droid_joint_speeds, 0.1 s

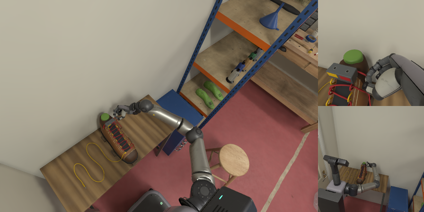R joints 71 51 117 80 94 50 -137, 629 -137 175, -2 72 -69, 99 -8 -11, 0, tips 15 33 91, 16 43 92, 6 37 57, -8 34 51. Torso joints 782. Base. Camera 251 88 1043, 27 -46 -84, -68 -71 17

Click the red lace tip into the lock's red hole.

[0.00, 0.00, 0.00, 0.00, 0.00, 0.00, 0.00, 1.00, 0.000, 0.000, 0.000, 0.000, 0.000, 0.000, 0.000, 0.000, 0.000, 0.000, 0.000, 0.000, 0.000, 0.000, 0.000, 0.00]
